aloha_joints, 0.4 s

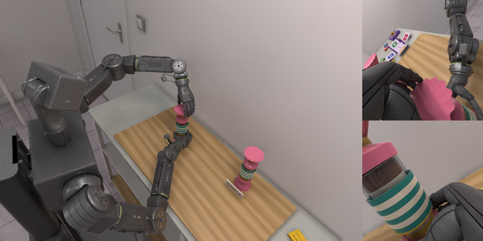R joints 32 5 -57 84 -15 -30 124, 566 163 78, 27 92 -30, 96 -28 0, 56, tips 13 8 105, 17 77 108, 3 76 105, -11 75 102, -23 76 91. L joints 102 39 -99 71 133 -76 -68, 568 163 240, 0 0 -100, 9 100 0, 81, tips 12 7 103, 18 -88 105, 3 -84 106, -11 -81 102, -24 -81 89. Torso joints 715. Base. Camera 134 -605 1016, 35 63 -69, 89 -45 4
[1.778, 0.685, -1.719, 1.237, 2.314, -1.331, -1.179, 1.00, 0.012, 0.007, 0.103, 0.018, -0.088, 0.105, 0.003, -0.084, 0.106, -0.011, -0.081, 0.102, -0.024, -0.081, 0.089, 0.566, 0.081, -0.999, 1.467, -0.254, -0.531, 2.171, 0.69, 0.013, 0.008, 0.105, 0.017, 0.077, 0.108, 0.003, 0.076, 0.105, -0.011, 0.075, 0.102, -0.023, 0.076, 0.091, 0.715, 0.000, 0.000, 0.000]

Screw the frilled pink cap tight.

[1.915, 0.802, -1.844, 1.497, 2.167, -1.019, -0.626, 1.00, 0.013, 0.012, 0.103, 0.018, -0.090, 0.104, 0.003, -0.090, 0.105, -0.011, -0.090, 0.102, -0.023, -0.088, 0.086, 0.567, 0.081, -1.000, 1.466, -0.254, -0.532, 2.171, 0.51, 0.013, 0.024, 0.103, 0.018, 0.076, 0.108, 0.003, 0.067, 0.104, -0.011, 0.074, 0.102, -0.023, 0.076, 0.092, 0.715, 0.000, 0.000, 0.000]
